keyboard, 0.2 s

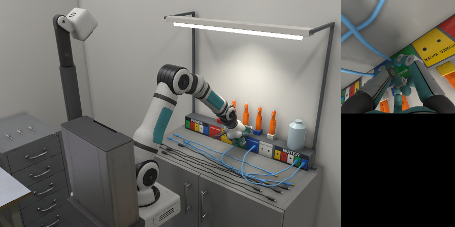R 325 823 1549, 38 82 42, 55 -57 61, 39, tips 0 28 100, 8 -14 144, 16 22 108, -16 22 108, -9 -15 144. Base. Camera 875, -1 39 92, 100 3 0

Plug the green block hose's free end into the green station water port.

> a8 f6 s9 x1
